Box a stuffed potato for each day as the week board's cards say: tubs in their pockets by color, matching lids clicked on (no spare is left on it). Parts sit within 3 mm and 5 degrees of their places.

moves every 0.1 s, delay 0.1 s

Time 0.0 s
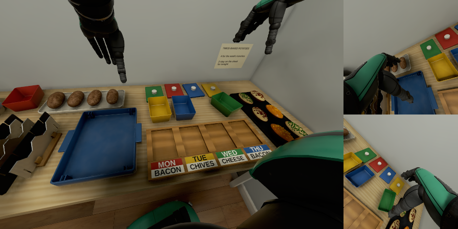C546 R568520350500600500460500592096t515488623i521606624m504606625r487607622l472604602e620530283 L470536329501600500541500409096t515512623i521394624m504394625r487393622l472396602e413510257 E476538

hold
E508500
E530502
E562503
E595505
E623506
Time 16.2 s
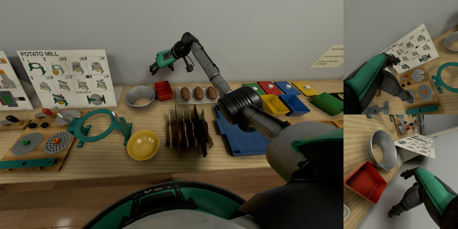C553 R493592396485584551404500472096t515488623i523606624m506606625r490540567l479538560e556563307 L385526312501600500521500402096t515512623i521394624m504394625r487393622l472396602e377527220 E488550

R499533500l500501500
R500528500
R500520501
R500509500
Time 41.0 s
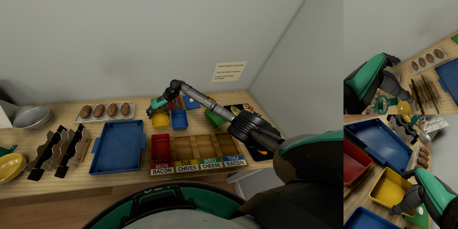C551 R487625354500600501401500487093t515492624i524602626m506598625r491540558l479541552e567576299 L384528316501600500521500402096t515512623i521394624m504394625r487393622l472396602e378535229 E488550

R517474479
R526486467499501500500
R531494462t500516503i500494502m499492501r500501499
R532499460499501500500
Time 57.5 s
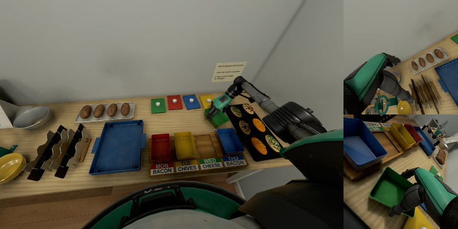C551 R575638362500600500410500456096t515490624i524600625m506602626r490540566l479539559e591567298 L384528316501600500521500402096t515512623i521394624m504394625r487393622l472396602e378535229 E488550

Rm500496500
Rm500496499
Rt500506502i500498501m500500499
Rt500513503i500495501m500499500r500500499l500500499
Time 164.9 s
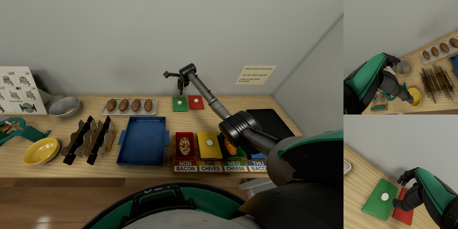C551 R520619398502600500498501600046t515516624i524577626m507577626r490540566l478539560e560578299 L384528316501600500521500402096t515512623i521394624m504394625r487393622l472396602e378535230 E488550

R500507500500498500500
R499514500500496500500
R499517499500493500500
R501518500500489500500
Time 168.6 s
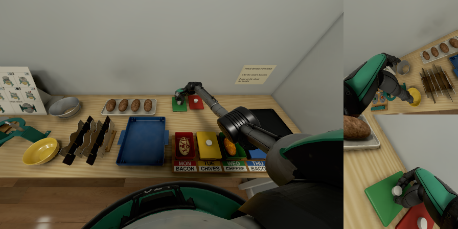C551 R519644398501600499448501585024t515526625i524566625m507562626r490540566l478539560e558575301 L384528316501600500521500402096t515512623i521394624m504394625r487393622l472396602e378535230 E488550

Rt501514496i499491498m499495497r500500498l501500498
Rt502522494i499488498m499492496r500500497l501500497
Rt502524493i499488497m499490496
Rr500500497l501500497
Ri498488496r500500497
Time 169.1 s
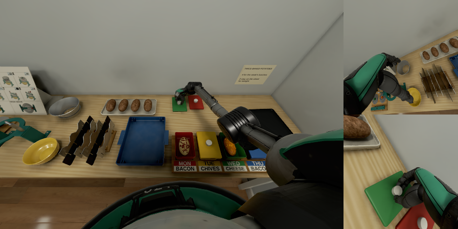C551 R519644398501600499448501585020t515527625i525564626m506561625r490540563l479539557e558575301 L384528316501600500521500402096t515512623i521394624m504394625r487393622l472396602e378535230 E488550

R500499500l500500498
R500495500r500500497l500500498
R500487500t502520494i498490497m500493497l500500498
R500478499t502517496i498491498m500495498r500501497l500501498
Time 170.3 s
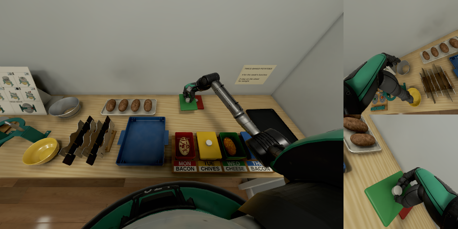C551 R533621379501600500448500586020t515528625i524565626m506561625r490542556l478542551e581585286 L384528316501600500521500402096t515512623i521394624m504394625r487393622l472396602e378535230 E488550

R531499456498500500500
R531500456
R531501456
R531501457
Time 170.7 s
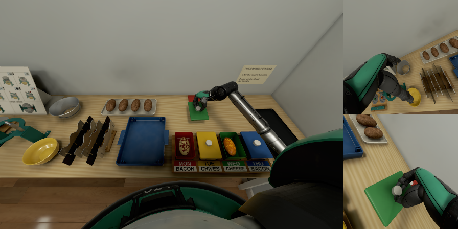C551 R547621360501600500449501586020t515528625i524565626m506561625r489542556l478542551e598586269 L384528316501600500521500402096t515512623i521394624m504394625r487393622l472396602e378535230 E488550

R531500457499501500500
R532500456
R531500457
R531500457
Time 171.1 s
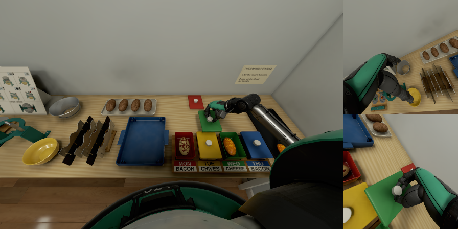C551 R560621341501600499450501586020t515528625i524565626m506561625r489542556l478542551e611581250 L384528316501600500521500402096t515512623i521394624m504394625r487393622l472396602e378535230 E488550

R532501457
R532502457500501500500
R531504460
R528506464
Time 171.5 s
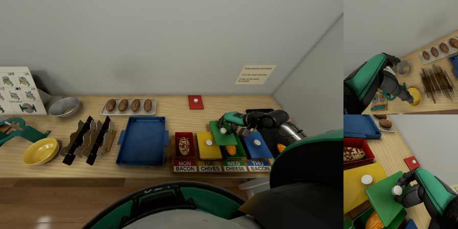C551 R574621323501600500450501587020t515528625i524565626m506561625r489542556l478542551e615574227 L384528316501600500521500402096t515512623i521394624m504394625r487393622l472396602e378535230 E488550

R522509473t502522493i497486496r500501500
R514512483
R508510491499501500500t502519494i498487496m500493497
R504505497t501515496i499489496m500495498
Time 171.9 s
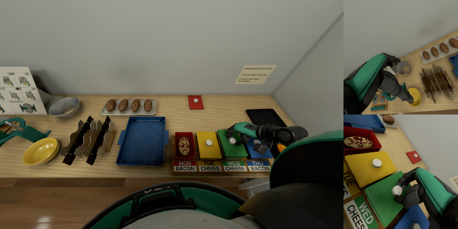C551 R582626312501600499451501587020t515528625i524565626m506561625r490543556l478542551e611570211 L384528316501600500521500402096t515512623i521394624m504394625r487393622l472396602e378535230 E488550

hold
hold
hold
R503501501
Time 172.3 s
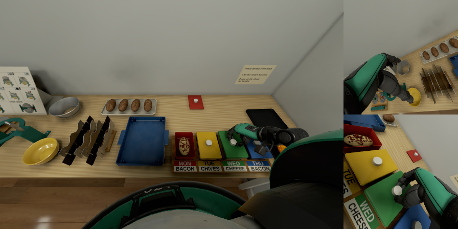C551 R582626312501600499451501587020t515527625i524565625m506561625r490543556l478542551e611570211 L384528316501600500521500402096t515512623i521394624m504394625r487393622l472396602e378535230 E488550

R506502503501501501500
R505503503
R502504501
R500505500
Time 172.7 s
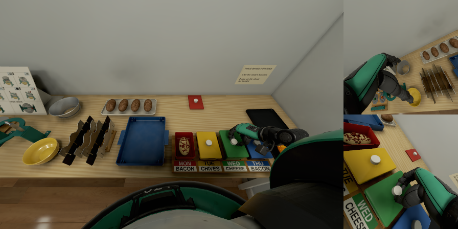C551 R584627313500600500452500588020t515527625i524565625m506561625r490543556l478542551e611570211 L384528316501600500521500402096t515512623i521394624m504394625r487393622l472396602e378535230 E488550

R500505499
R500504499
R500504500
hold
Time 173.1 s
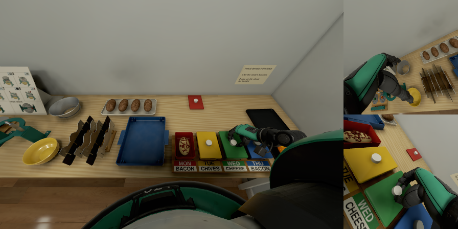C551 R584629313500600500452500587020t515527625i524565625m506561625r490543556l478542551e611570211 L384528316501600500521500402096t515512623i521394624m504394625r487393622l472396602e378535230 E488550

hold
Rt502518495i497488497m500494498
Rt502516496i498489497m500495499
R500501500m500495498
R501505500
R501509500t502517495
R500514500t502519494i497487496m500494498
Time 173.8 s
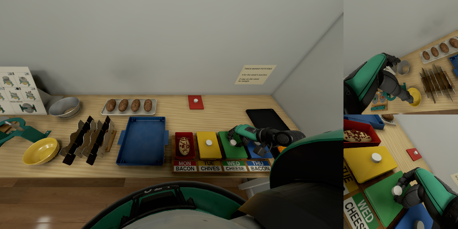C551 R584630313500600500452500587020t515527625i524565626m506561625r490543556l478542551e611571211 L384528316501600500521500402096t515512623i521394624m504394625r487393622l472396602e378535230 E488550

R501517500t502522493i498489497m499491496
R501517499t502524493i498489497
R502501502
hold
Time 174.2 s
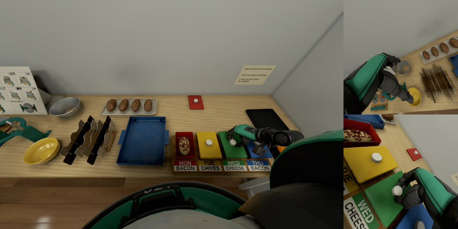C551 R584630314500600500452500588020t515527624i524564626m506561625r490543556l478542551e612571213 L384528316501600500521500402096t515512623i521394624m504394625r487393622l472396602e379535231 E488550

R501502503
hold
hold
hold
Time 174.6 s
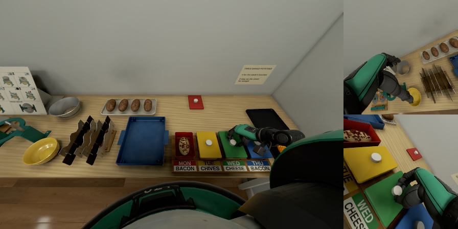C551 R584630313500600500452500587020t515527625i524564626m506560625r490543556l478542551e611571212 L384528316501600500521500402096t515512623i521394624m504394625r487393622l472396602e378535230 E488550

Rt501513497i499493498m500496498
Rt500501500i500499500m500499500
Rt500499500i500501500m500501500
Rt500499500i500502500m500502500
Rt500498500i500503500m500503500
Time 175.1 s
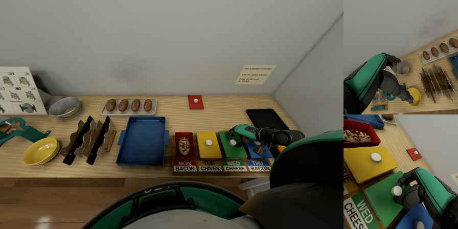C551 R584630313500600500452500588022t515526625i524565626m506560625r490543556l478542551e611571212 L384528316501600500521500402096t515512623i521394624m504394625r487393622l472396602e378535230 E488550

Rt500498500i500503500m500503500
Rt500492500i500507500m500510501r500499502l500499501
Rt499487499i499512499m500514500r500500504l501498505
Rt499487499i499512499r500499504l500499504
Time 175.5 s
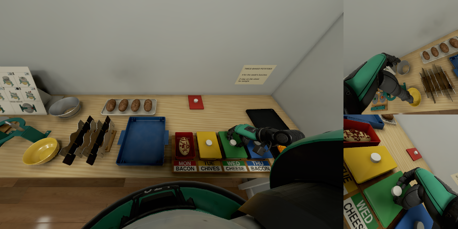C551 R584630313500600500452500588031t516523624i524570626m506568625r490542557l478541551e611571212 L384528316501600500521500402096t515512623i521394624m504394625r487393622l472396602e378535230 E488550

Rt499488500i499509499m501507500r500498506l501498504
Ri500505500m501504501l501498503
Ri500499500r500500503l501499503
R500497499t500501500i500500501m500502500r500500503l500500503
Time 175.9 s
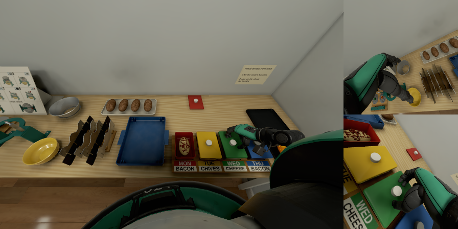C551 R584630314500600500452500588052t515512624i523581625m506576625r490540563l479539557e611571212 L384528316501600500521500402096t515512623i521394624m504394625r487393622l472396602e378535230 E488550

R500489499t501511499i500496500m500497499r500500501
R499479502t501520498i500493500m500492498r500500498l500501498
R497470507500501500500t502524496i499490499m500490498l501501497
R493474518500503499500t500497501i501500500m500503501r500500502l501500501
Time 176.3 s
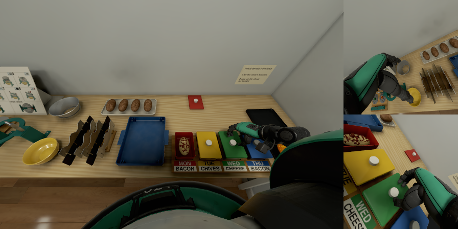C551 R584624314500600500452500588034t516525623i523576625m506572624r490541564l478539558e612570212 L384528316501600500521500402096t515512623i521394624m504394625r487393622l472396602e378535230 E488550

R488490535500505499500t499488502i501503500m500507502r500500502l500500502
R484504547500507500500r500500502l500500502
R483509551500509500500r500500501l500500501
R483510551500509500500
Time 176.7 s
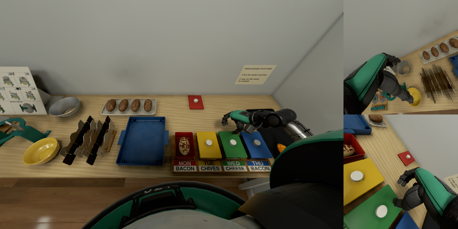C551 R578621330500600500460500591044t515518624i524577625m506576625r490541565l478539559e616574226 L384528316501600500521500402096t515512623i521394624m504394625r487393622l472396602e378535230 E488550

R482510551501508500500
R482509551501508500500
R482509551501509499500
R482510551501509500500e469520545
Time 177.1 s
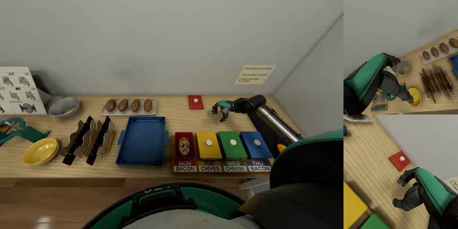C551 R570625352501600499471501596045t515517624i524577625m506577625r490541566l478539560e613579249 L384528316501600500521500402096t515512623i521394624m504394625r487393622l472396602e378535230 E488550

R482511551501508500500
R481511551501508500500
R481510552502509499500
R481510552502509500500
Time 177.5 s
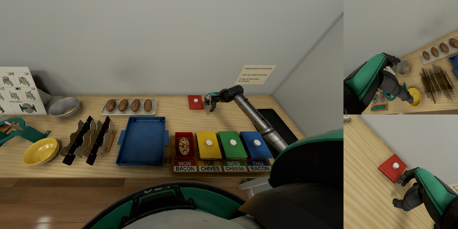C551 R563629373501600499484501599045t515517624i524577625m506577625r490541566l478539560e599586269 L384528316501600500521500402096t515512623i521394624m504394625r487393622l472396602e378535230 E488550

R481510551501508500500
R482510549501508500500
R483509545501507499500
R486510536501506499500
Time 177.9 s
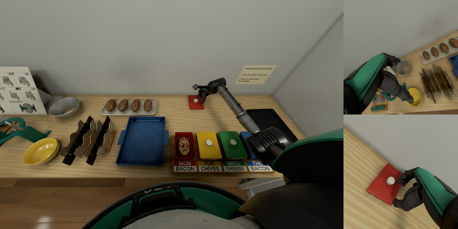C551 R555634397501600499497501600045t515517624i524577625m506577625r490541566l478539560e577582291 L384528316501600500521500402096t515512623i521394624m504394625r487393622l472396602e378535229 E488550

R490511523
R493510512501502500500
R497506505
R499502501
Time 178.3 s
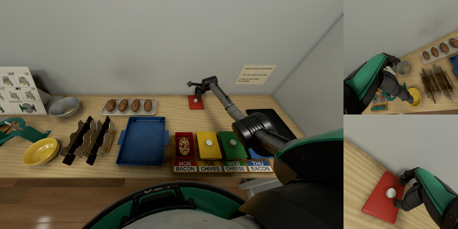C551 R552637404502600499501501600045t515517624i524577625m506577625r490541566l478539560e570578297 L384528316501600500521500402096t515512623i521394624m504394625r487393622l472396602e378535229 E488550

hold
hold
R498504498
R496509496500499501500
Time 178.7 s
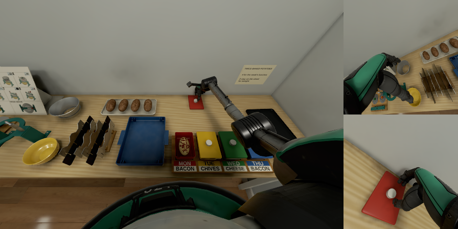C551 R552638404502600500501500600045t515517624i524577625m506577625r490541566l478539560e570578298 L384528316501600500521500402096t515512623i521394624m504394625r487393622l472396602e378535230 E488550

R497513497
R499514498
R499511499
R500508500
